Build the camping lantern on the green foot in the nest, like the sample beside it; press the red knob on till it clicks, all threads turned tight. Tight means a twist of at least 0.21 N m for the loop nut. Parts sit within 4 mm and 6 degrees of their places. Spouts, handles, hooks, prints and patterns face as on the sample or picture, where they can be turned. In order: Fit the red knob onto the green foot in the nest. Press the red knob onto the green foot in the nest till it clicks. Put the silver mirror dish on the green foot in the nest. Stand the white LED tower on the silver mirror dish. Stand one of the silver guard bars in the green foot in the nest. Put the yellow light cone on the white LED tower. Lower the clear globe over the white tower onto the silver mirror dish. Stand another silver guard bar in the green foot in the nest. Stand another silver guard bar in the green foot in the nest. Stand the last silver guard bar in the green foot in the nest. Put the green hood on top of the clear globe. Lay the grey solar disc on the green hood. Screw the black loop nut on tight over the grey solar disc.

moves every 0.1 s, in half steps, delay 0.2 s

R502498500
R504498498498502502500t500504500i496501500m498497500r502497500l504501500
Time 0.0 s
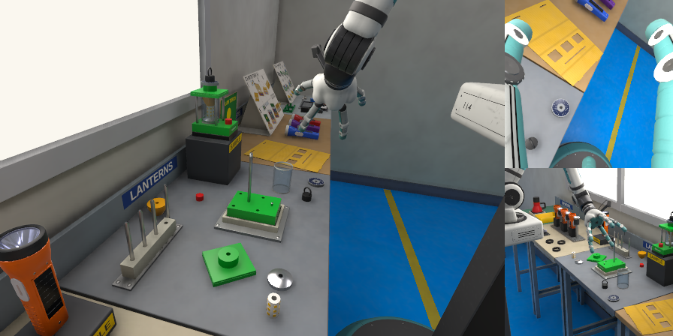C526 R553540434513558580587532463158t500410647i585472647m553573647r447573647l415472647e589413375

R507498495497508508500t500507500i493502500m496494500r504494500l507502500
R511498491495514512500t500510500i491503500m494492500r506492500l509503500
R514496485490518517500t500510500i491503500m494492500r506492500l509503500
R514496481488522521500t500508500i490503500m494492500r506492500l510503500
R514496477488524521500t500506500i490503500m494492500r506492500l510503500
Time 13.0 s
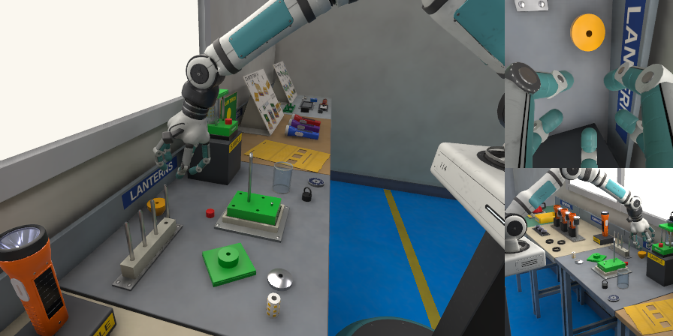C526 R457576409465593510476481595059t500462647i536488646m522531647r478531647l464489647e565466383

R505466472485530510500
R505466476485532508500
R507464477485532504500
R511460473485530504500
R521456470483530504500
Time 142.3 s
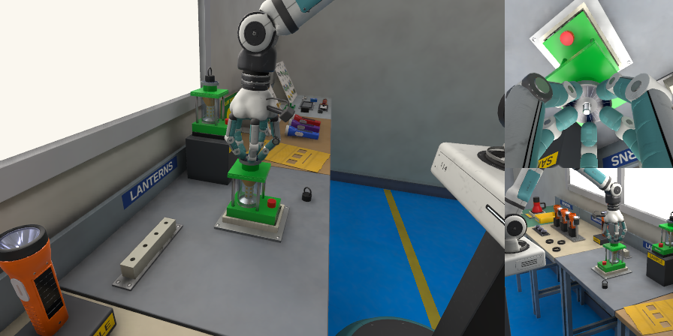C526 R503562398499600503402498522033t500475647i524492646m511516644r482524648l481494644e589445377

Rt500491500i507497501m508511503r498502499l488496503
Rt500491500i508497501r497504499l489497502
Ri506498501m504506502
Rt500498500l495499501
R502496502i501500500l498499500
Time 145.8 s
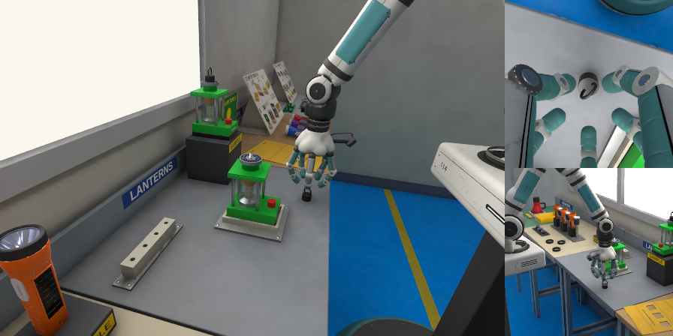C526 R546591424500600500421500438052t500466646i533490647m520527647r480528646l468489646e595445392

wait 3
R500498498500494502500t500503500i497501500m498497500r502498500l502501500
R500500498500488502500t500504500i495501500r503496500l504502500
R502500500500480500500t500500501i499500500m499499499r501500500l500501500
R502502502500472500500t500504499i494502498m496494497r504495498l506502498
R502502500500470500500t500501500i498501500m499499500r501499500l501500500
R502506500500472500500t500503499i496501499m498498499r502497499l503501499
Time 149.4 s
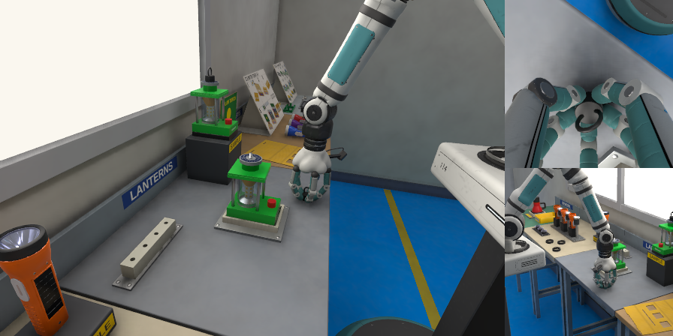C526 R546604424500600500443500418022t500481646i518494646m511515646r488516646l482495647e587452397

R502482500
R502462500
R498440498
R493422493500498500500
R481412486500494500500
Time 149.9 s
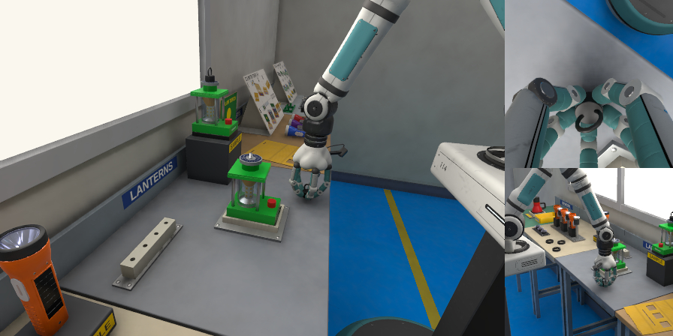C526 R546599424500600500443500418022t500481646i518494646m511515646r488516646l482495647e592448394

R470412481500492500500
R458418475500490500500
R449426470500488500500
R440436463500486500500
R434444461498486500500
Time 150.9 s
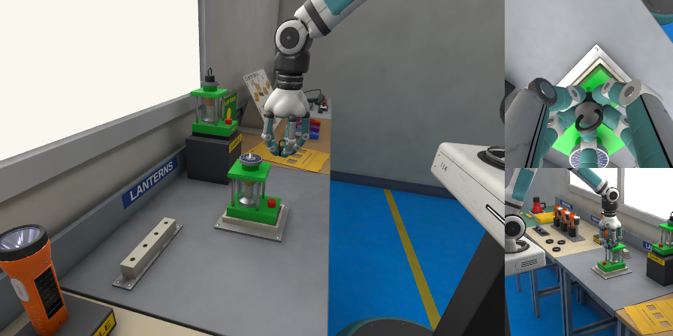C526 R519561407500600501462501407022t500481646i518494646m511515646r488516646l482495647e598441378

R441468466500490500500
R462492476500494502500m495492496
R483514490
R496514500
hold
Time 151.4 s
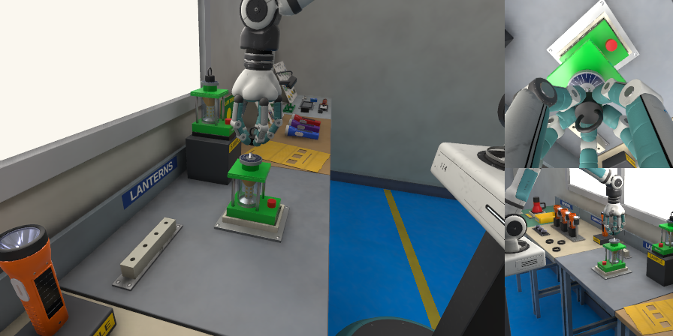C526 R504554398500600500471500404022t500481646i519494646m511515647r488516646l482495647e591444377

hold
R504498500
R504500500
R502504502500502500500
R502508504500504498500
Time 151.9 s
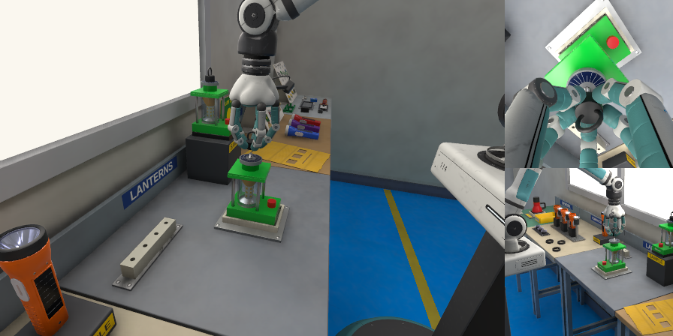C526 R504555398500600500471500404022t500481646i519494646m511515647r488516646l482495647e591444377

R504508504500506498500
R504508502500504498500
R504510502500502498500
R502510502
R502510502
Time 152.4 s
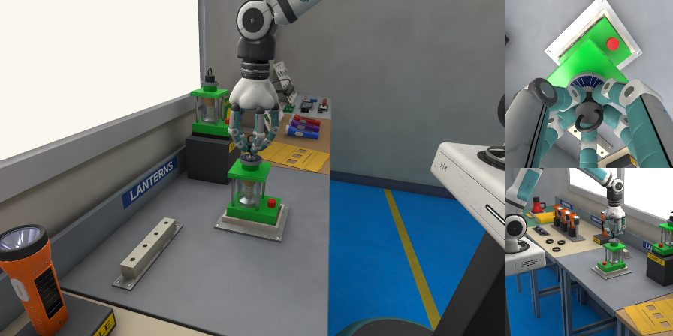C526 R504558398501600500467501405022t500481646i519494646m511515647r488516646l482495647e589445377

R502510500
R504510500
hold
hold
R502500500
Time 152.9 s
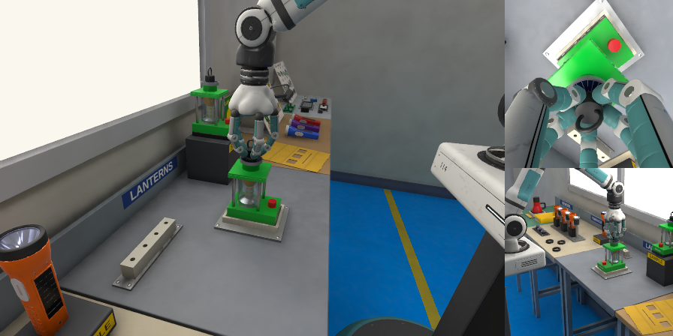C526 R504561398502600500467501406022t500481646i519494646m511515647r488516646l482495646e588446378

hold
hold
R502500500500544500500
R502500500502590500500
R502500500502604500500
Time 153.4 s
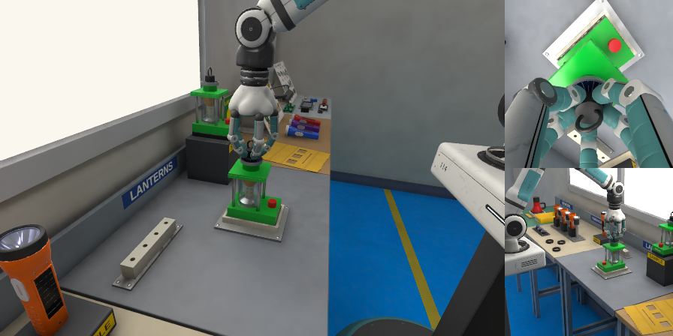C526 R504561398502600500463501407022t500481646i518494646m511515647r488516646l482495646e588446378

R502500498502604502500i492505495r506493496l509501496
R502500498502604502500
R502500498500604500500
R502500500500604500500
R502500500502604500500
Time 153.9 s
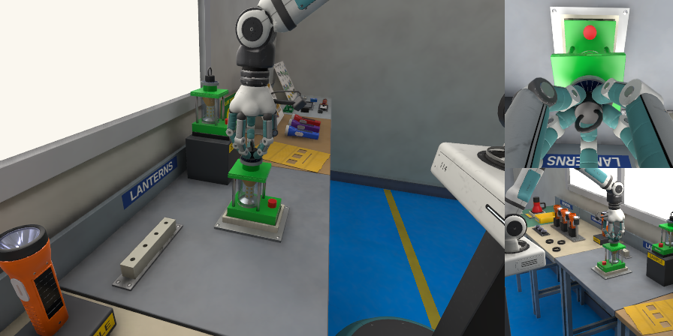C526 R504561398501600501402501480022t500481646i518494646m511515647r488516646l482494647e588446377

R500500500502604500500
R500500500500604500500
R500500500500604500500
R500500500502604500500
R500500500502604502500
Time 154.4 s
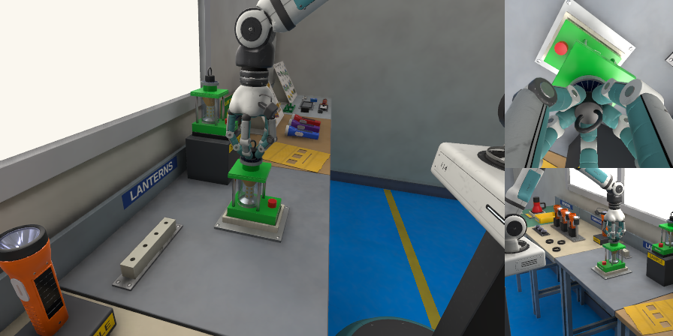C526 R504561398502600500430501571022t500481646i518494646m511515647r488516646l482494647e588446378

R500500500502604502500
R500500502502604500500i493504497l509503496
R500500502502604500500
R500500502502604502500
R500500502502604502500
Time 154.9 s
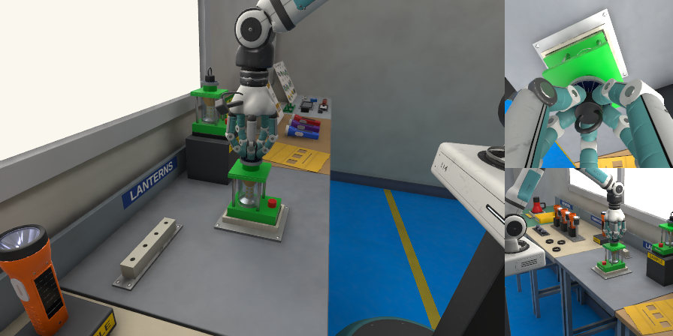C526 R504561398502600501522499598022t500481646i518494646m511515647r488516647l482495647e588446378

R502500502502604502500
R502500502502604502500
R502500502500604500500
R502500502500596500500
R502500502502560500500
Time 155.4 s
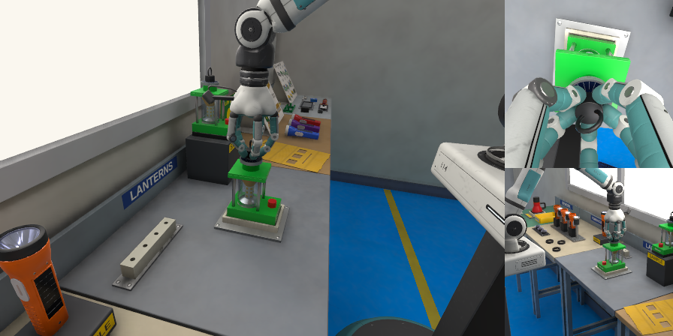C526 R504561398501600501594499535022t500481646i519494646m511515647r488516647l482495647e588446378

hold
hold
hold
R502500502500496502500t500503499i496502498m497496498r503496498l505501498
R502500502500492502500t500501500i499500500m500499500r500499500l501500500
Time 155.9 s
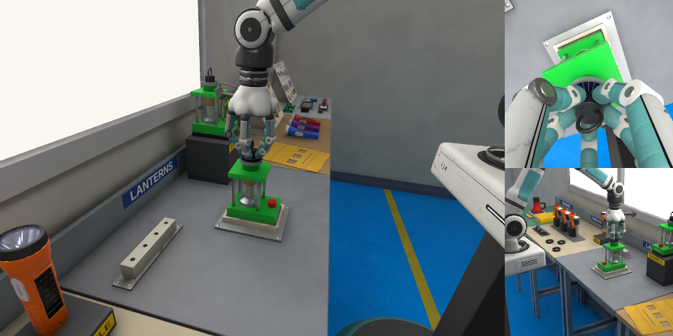C526 R504561398502600501600498499022t500481646i519494646m511515647r489516647l482495647e588446378

R502500502500492502500t500499500i501500500m501500500r500501500l499500500
R502500502500490502500m501500500r500501500
R502500502500482502500t500499499i501500499m501501499l499500499
R502498502500470502500t500498500i502499500r500501500
R502496500500442502500t500494500i505498500m503504499r497504499l495498500
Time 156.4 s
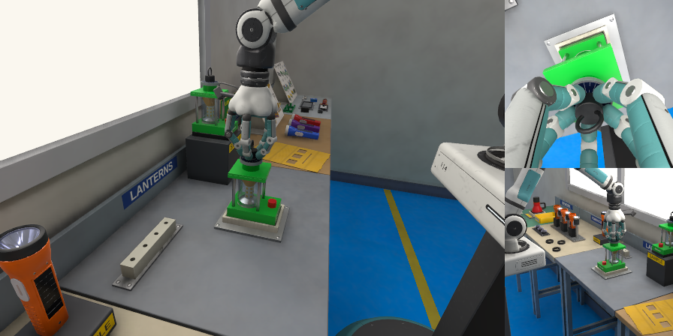C526 R503561398500600500600500508026t500480646i520494646m512517647r487518647l480494647e588446378

R502496500500414500500t500493501i506498501m505507500r495506499l491497500
R502498500500402500500t500495500i505498500m504505500r497504500l493497500
R502498502500400500500m502503500l497498500
R502498502500400500500t500499500
R502498500500400500500
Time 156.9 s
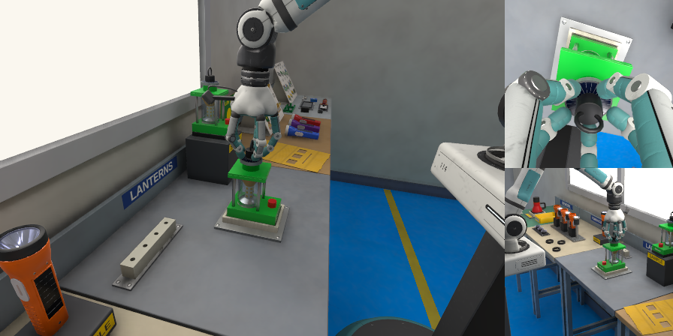C526 R503561398500600500566500575040t500473646i526492646m517523647r484523647l473491647e589446378

R502498500500400500500
R502498500500398500500
R502498502500398500500
R502500502500400500500
R502500502500400500500
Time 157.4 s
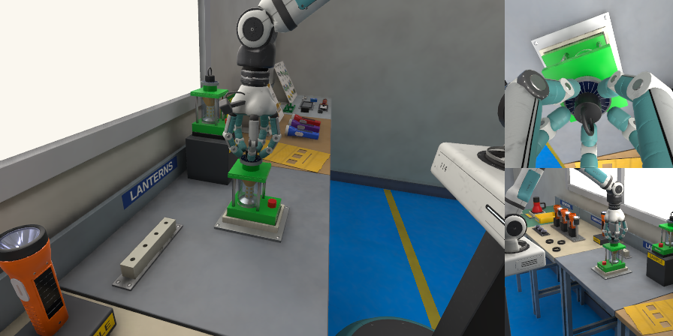C526 R503561398500600500475500597040t500472647i526492646m517523646r484523647l473491647e589446378

R502498500500400500500
R502498500500400500500
R502498500500400500500
R504498500500398500500
R504498500500398500500
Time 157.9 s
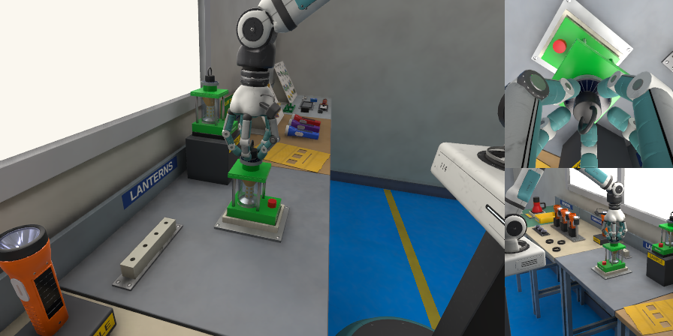C526 R503561398500600500406500535040t500472647i526492646m517523646r484523647l473491647e588446378

R502498502500400500500
R502498502500400500500
R502498500500400500500
R502498500502400500500
R502498500502400500500
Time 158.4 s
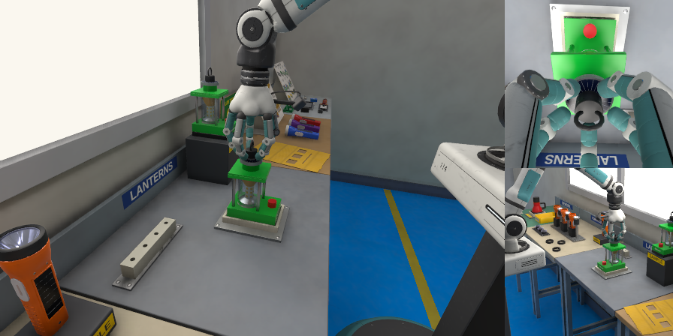C526 R503561398500600500418500443040t500472647i526492646m517523646r484523647l473491647e588446378

R502498500500400500500
R502498502500398500500
R502500502500398500500
R502500500500400500500
R504498500500400500500
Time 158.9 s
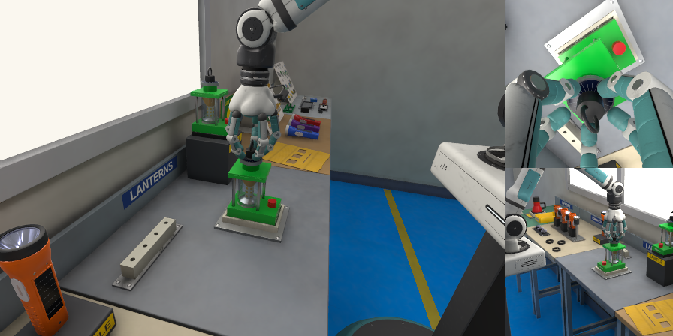C526 R503561399500600500501500400040t500472647i526492646m517523646r484523647l473491647e588446378

R504498500500400500500
R502498502500400500500
R502498502500400500500
R502498500500426502500
R502498500500468502500
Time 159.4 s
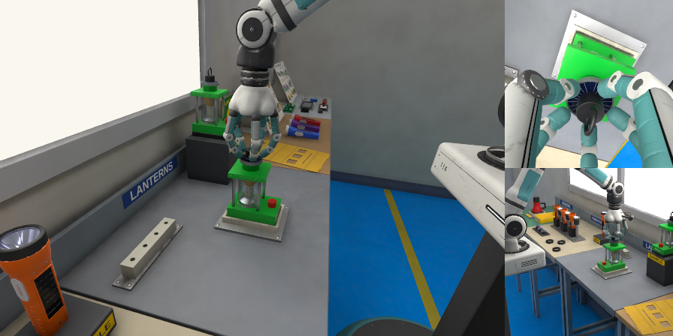C526 R503561399500600500582500443040t500472647i526492646m517523646r484523647l473491647e588446378

hold
R502498502500500500500
Rr500499500
R502498500500502500500t500504500i497501500m498497500r502496500l504501500
R502498500500506500500t500505500i496501500m497496500r503495500l505502500
R502498500500508500500t500505500i496501500r503495500l505502500
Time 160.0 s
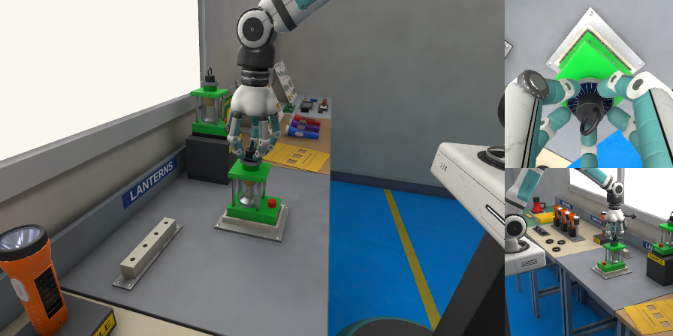C526 R503561399500600500590500455039t500473647i526492646m516523647r484522647l474491647e589446378

R504498500500508500500t500505500i495501500m497496500r504495500l505502500
R504498500500508500500t500505500i495501500m497496500r504495500l505502500
R502498502500510500500t500505500i495502500m497496500r504495500l505502500
R502500502500534500500t500501500i495502500m497496500r501499499l505502500
R502500502498572500500i500501500m500500499
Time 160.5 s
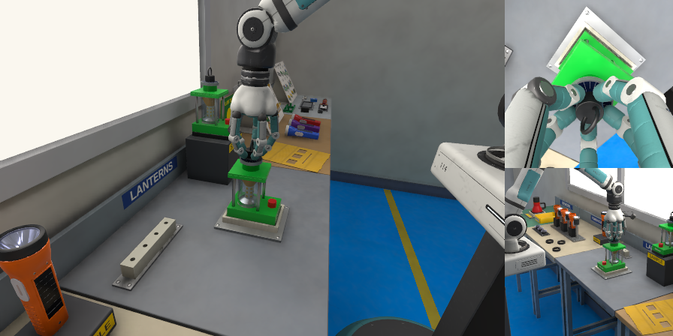C526 R503561398500600500586500448025t500480647i520493647m513518647r488516648l481494647e589446377

R502500502498596500500t500505498i495502497m496494497r505492496l506501497
R502500500500602500500t500509496i490503494m493490494r508488494l510503494
R502498500500602500500t500511494i486504492m490487492r510485491l514504491
R502498500500602500500l513505492
R502498500500602500500r509487492l512505493
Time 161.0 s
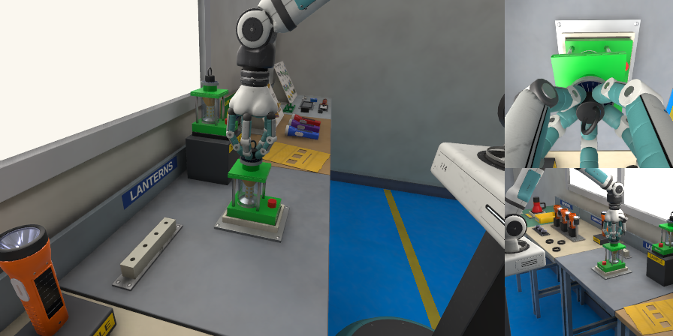C526 R503561398500600500518500402022t500481647i519494647m512516647r489515647l484494647e588446378

R502498500500600500500t500510495
R502498500500602500500
R502498500500602500500
R502498500500602500500
R502498500500602500500
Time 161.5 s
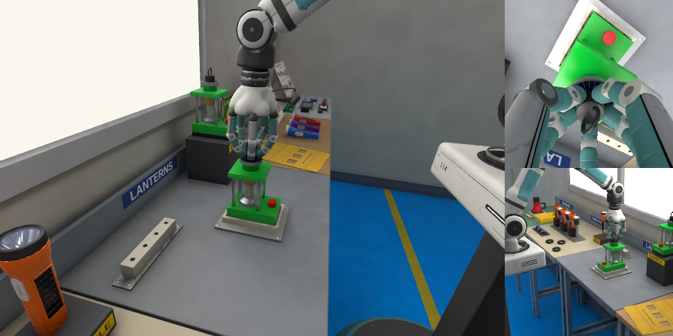C526 R503561399500600500429500430022t500481646i518494646m512516647r490515647l484494646e588446378

R502498500500602500500
R500498500500602502500
R500498502500602502500
R502498502498602500500
R502498500498602500500m492488493l511506493
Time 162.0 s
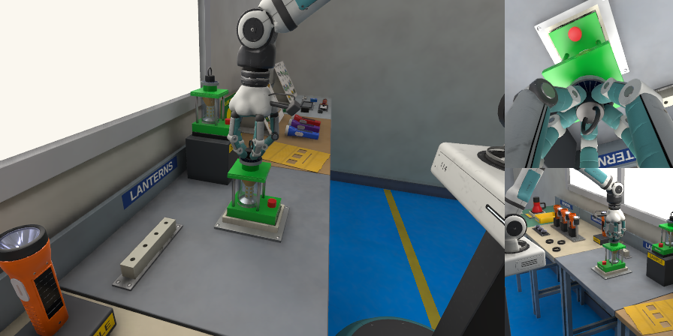C526 R503561399499600500402499520022t500481646i518493646m512516647r490515647l484494646e589446378

R502498500500602500500
R502498500500602500500
R500498500500602500500
R502498500500602502500
R502498500500602502500
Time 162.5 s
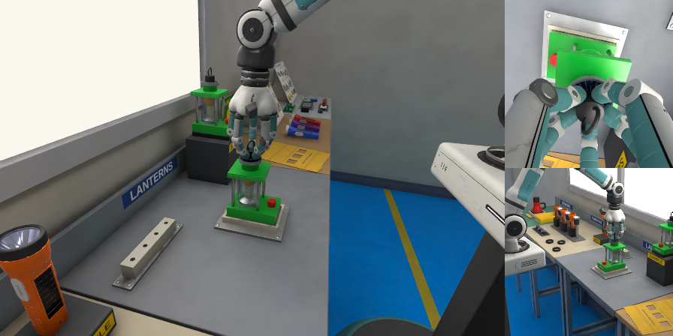C526 R503561399500600500462500592022t500481646i518494646m512516647r490515647l484494646e588446378

R502498500500602500500
R500498502500602500500
R502498502500602502500
R502498502500602502500i486505492r508487492
R502498502498602500500
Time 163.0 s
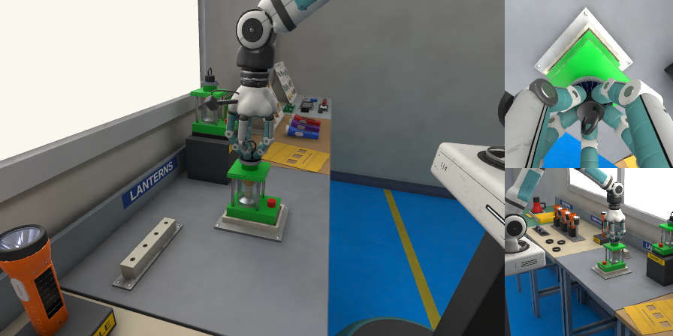C526 R503561398500600500555500583022t500481646i518493646m512516647r490515647l484495646e588446378

R502498502498602500500
R502498502500602500500
R502498500500588500500
R502498500500548502500
R502498502500514502500
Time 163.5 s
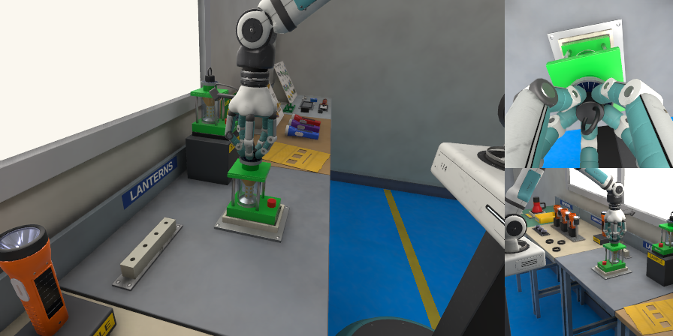C526 R503561398500600500600500505022t500481646i518494646m512516647r489515647l483495646e588446378

R502498502500502500500m493487492r507487493
hold
hold
R502498502500496500500t500507497i491503496m495491496r505491496l508504496
R502498502500494500500t500502499i498501499m499498499r501498499l502501499
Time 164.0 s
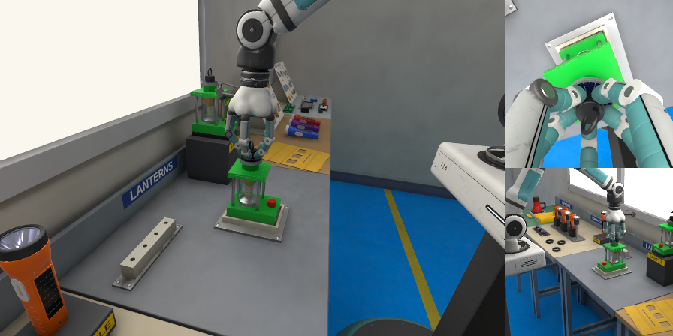C526 R503561398500600500600500498022t500481646i518494646m512516646r489515647l483494646e588446378

R502498502502492500500t500499500i501500500m501500500r500501500l499500500
R502498500502490500500m501500500
R504496500500484500500t500499499m501500499r500500499
R504496502500472500500i501499499m501500499r500500499l499500499
R504498502500444500500t500496499i503498499m502502499r498503499l497499499
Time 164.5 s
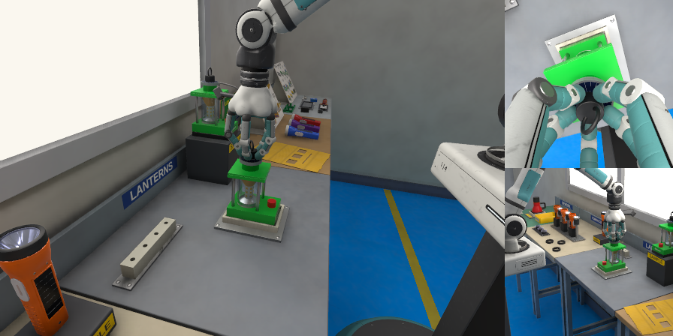C526 R503561398500600500600500508026t500480647i520494647m513518647r488517648l482494647e588446378

R502498500500414500500t500493500i507497500m504506500r495508499l492498499
R502498500500402500500i506498501r495507500l491498500
R502498500500400500500m502503500r497504500l494499500
R504498502500400500500l498499500
R502498502500400500500
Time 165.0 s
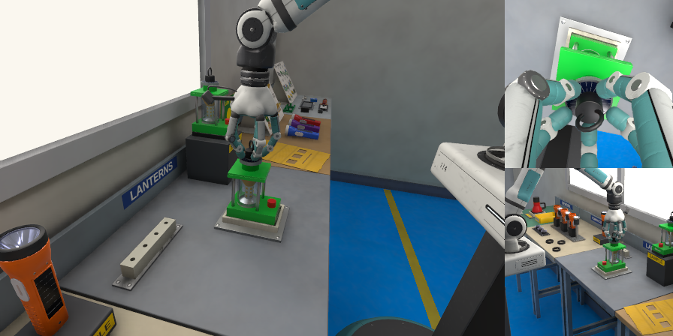C526 R503561398500600501566499575040t500473646i526491647m516523646r483523647l473491646e588446377

R502498500500400500500
R502498500500400500500
R502498500500400500500
R502498502500398500500
R502498502500398498500l500500501
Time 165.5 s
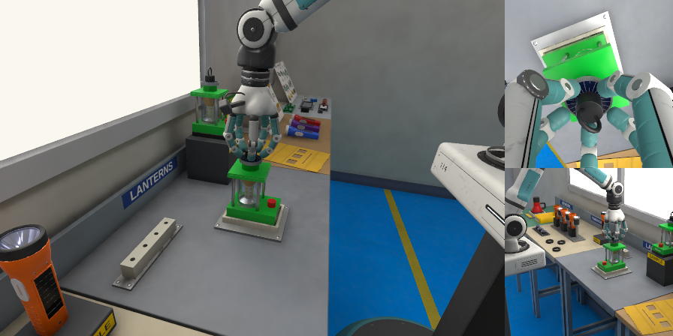C526 R503561398500600501476499597040t500472646i526491647m516523646r483523647l473491646e589445377

R502498500500400498500
R502498500500400500500
R504498500500400500500
R504498502500400500500
R502500502500400500500
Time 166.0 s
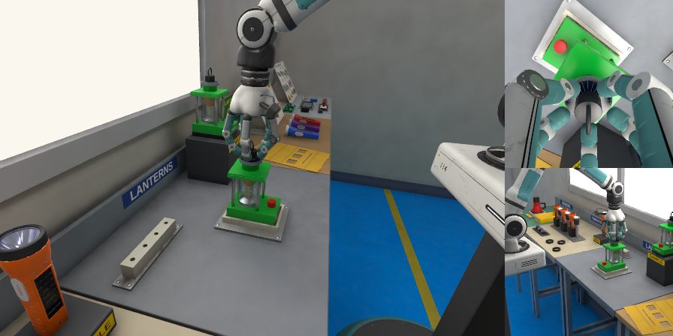C526 R504561398500600501407499536040t500472646i526491647m516523646r483523647l473491647e589445377

R502500500500400500500
R502498500500400498500
R502496500500400500500
R502498500500400500500
R502498502500400500500
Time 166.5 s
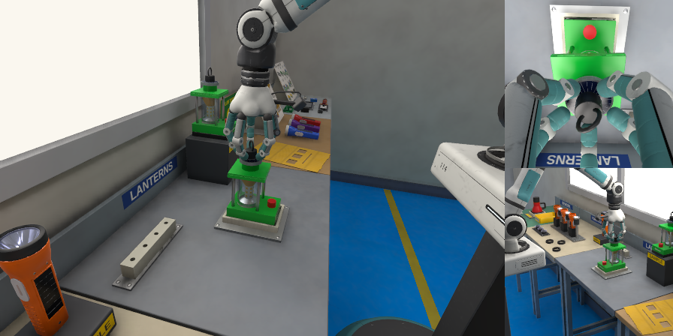C526 R503561398500600500417500444040t500472646i526491647m516523646r483523647l473491647e589445377

R502498502500400500500
R502498500500400500500
R502498500500398500500
R502498500500398500500
R504500500500400500500
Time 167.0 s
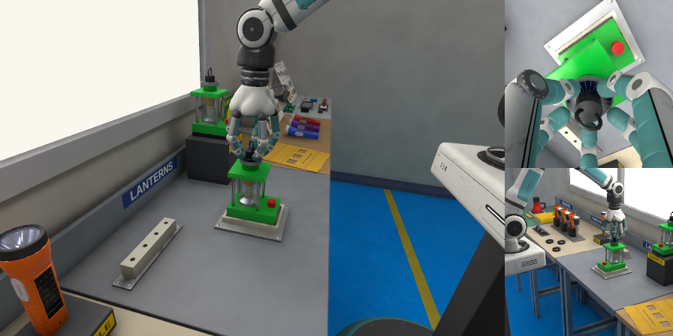C526 R503561398500600500499500400040t500472646i526491647m516523646r483523647l473491647e589446378

R504500500500400500500
R502498502500400500500
R502498502500400500500
R502498500500426500500
R502498500500468500500
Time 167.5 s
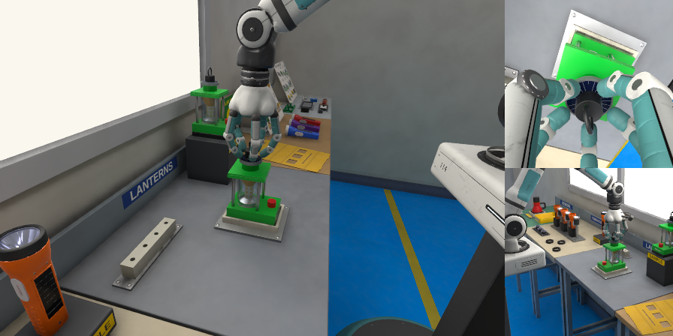C526 R503561399500600500582500442040t500472646i526491647m516523646r483523647l473491647e588446378

hold
hold
R502498502500504502500t500501501i498501500m499499501r501498500l503501500
R502498500500508502500t500504501i495502500m498497501r503496500l506502500
R504498500500508500500t500505500m497496500
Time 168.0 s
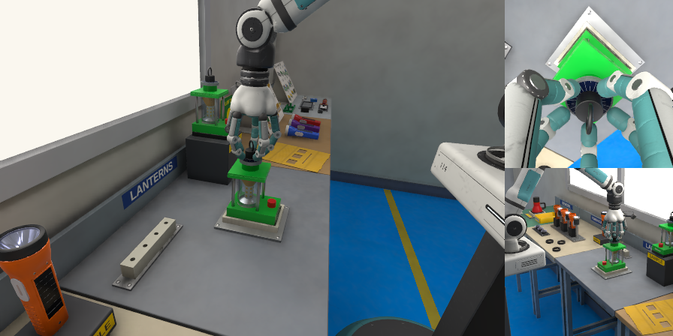C526 R503561398500600500589500454040t500472647i526491647m516523646r484523647l473491647e588446378

R502498500500508500500t500506500i495502500m497495500r503496500l506502500
R502498502500510500500t500506500i495502500m497495500r503496500l506502500
R502498502500516500500t500505500i495502500m497495500r503496500l506502500
R502498500500548500500i494502500m496495500r503496500
R504500500500584500500t500500499i499500499m499499499r503495500l501500499
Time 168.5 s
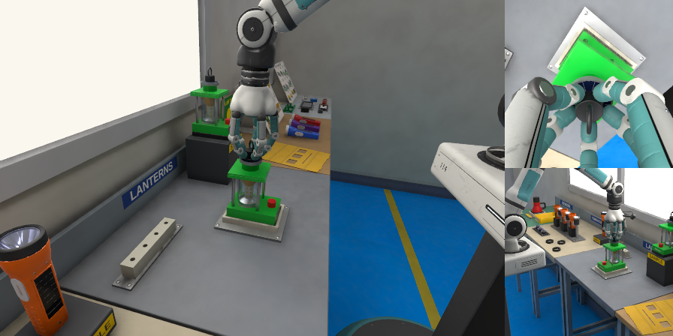C526 R503561399500600500583500444025t500480647i520493647m513517647r488517647l481494648e589446378

R504500500500598500500t500505497i494502496m496495496r503496497l507503496
R502500500500600500500t500509495i489504493m493491493r506492494l513505493
R502498500500602500500t500512494i485506492m490488492r508489492l517506491
R502498500500602502500
R502496500500602502500r507489493
